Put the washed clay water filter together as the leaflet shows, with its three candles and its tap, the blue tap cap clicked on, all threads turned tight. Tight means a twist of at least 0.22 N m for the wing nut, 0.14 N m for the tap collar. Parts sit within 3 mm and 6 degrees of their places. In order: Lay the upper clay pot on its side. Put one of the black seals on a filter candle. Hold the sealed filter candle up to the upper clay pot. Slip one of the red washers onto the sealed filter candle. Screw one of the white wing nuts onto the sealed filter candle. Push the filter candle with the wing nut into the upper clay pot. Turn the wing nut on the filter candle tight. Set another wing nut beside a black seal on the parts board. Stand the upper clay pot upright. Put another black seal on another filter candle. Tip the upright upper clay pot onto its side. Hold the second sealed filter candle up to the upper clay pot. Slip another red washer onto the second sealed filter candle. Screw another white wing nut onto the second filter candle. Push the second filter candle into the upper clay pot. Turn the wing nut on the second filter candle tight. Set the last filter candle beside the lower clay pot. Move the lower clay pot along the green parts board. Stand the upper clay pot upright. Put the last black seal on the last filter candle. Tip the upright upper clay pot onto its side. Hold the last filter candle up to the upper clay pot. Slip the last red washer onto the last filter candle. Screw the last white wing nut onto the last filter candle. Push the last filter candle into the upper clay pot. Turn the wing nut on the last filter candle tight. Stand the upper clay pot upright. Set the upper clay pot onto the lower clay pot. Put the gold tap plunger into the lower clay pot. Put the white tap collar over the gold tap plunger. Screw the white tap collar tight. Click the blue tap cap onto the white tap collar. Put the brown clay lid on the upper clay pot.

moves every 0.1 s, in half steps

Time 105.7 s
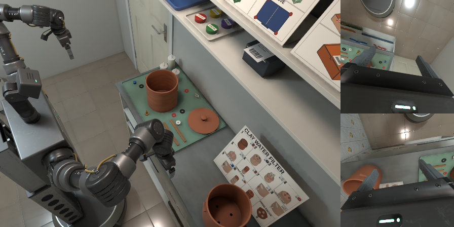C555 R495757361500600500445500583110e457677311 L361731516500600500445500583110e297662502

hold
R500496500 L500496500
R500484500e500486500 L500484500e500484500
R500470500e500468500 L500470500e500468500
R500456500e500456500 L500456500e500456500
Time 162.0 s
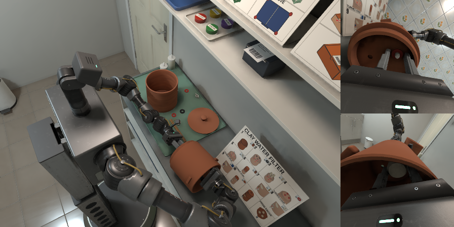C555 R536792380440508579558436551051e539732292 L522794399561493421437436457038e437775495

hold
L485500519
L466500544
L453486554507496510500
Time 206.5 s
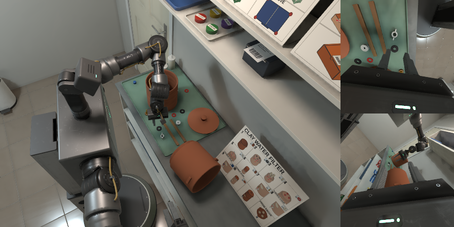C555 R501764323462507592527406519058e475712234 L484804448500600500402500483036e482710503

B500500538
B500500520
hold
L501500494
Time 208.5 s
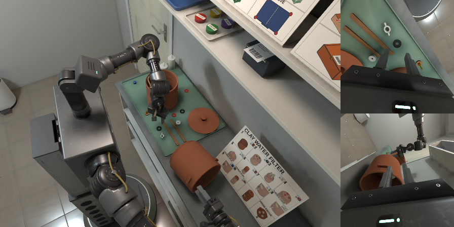C555 R535771342446507584509401514028e514729261 L485809454500600500410500544043e473713507

R587520531507492487500e592476603 L498526501
R584520531507492487500e580482607 L499516498
R571520544507490487500 L499508498
R551520557507490487500
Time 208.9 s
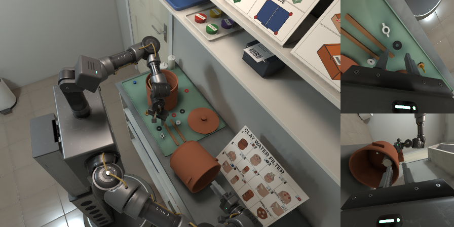C555 R551775349442506581500400508028e530726283 L485813454500600500410500544043e474715507

R520516555
R492510542502498496500
R481504525
R484502512
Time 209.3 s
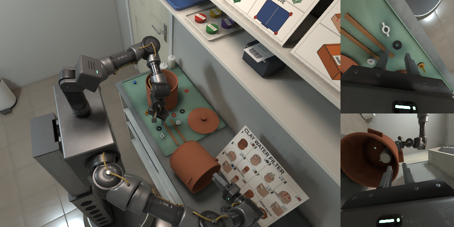C555 R552777359439507579496400505028e533729290 L485813455500600500410500544043e474715507

R494502505
hold
hold
hold
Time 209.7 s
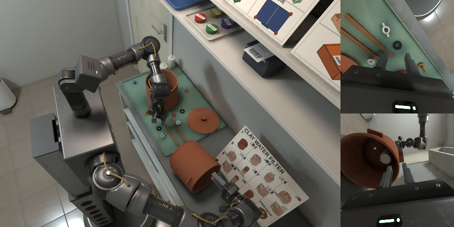C555 R552778359439507579496400506028e533729289 L485813455500600500410500544043e474715507

hold
hold
hold
R493498510 L500528500
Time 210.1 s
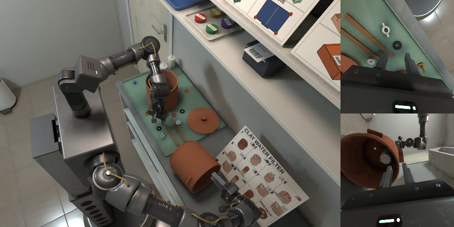C555 R552777359439507579496400505028e533729289 L485813455500600500410500544043e474715507

R483498523 L500556500
R471500538 L499570498
R462502549 L500560500
R457502556 L500548500
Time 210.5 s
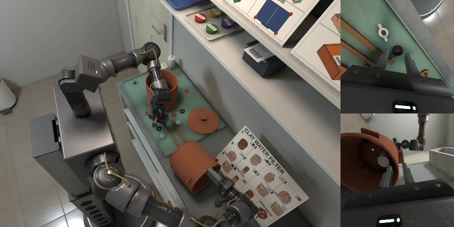C555 R546777366439507579496400505028e531733287 L485824454500600500410500544043e473725506

R455504557 L498534501
R459504555 L499518498
R464506548
R472504536 L500502500
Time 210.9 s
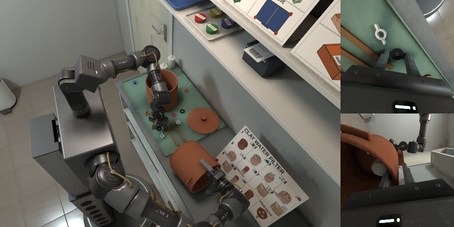C555 R538778377439507579496400505028e528741286 L485829454500600500410500544043e473729505

R483504523
R493502510
hold
hold
R500500500499500498472
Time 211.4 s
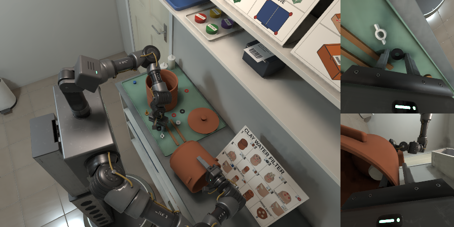C555 R536779380439507579496400505028e527744286 L485829454500600500410500544043e473729505

hold
hold
hold
hold
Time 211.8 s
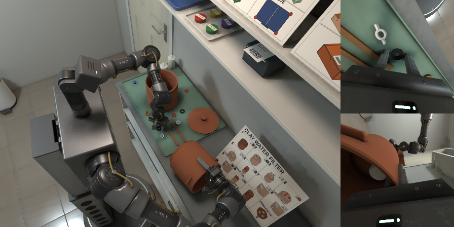C555 R536779380439507579495400505009e527744286 L485829454500600500410500544043e473729505

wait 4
L500502500500500500487
hold
hold
hold
R497498502497500500500 L498498501
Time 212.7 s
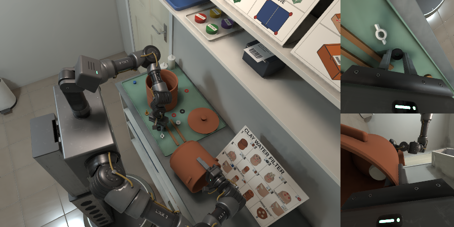C555 R536779380439507579495400506009e527744286 L485829454500600500410500544032e473729505

R490492513492500496500 L498472501
R480488526484500489500e500484490 L501438502
R466484541477500483500 L506402505
R461486550471500479500 L510384513500498500500
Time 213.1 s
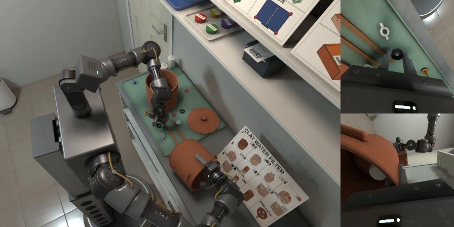C555 R532777385441518578489402515009e527742285 L486818455500600500410500544032e473720507

R457490556469500476500 L514374522498494501500
R458492557469498479500 L519376531500490503500e477392525
R460488556469498479500 L520378543500486503500e465380524
R465482550471498479500 L520384553501480502500e454378525
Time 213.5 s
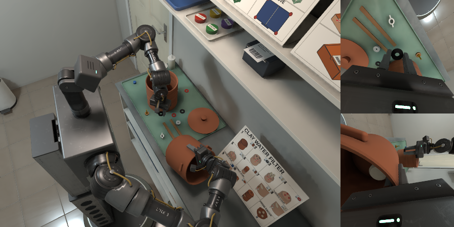C555 R524775397446544572474410535009e531737290 L489793461500600500408500539032e469699512

R493474523474498480500 L516392566501472502500
R526466495477498483500 L510400578501462502500
R558464470483500485500 L503418596500454500500e420434541
R576464454490500487500 L500436611500446500500e419446539
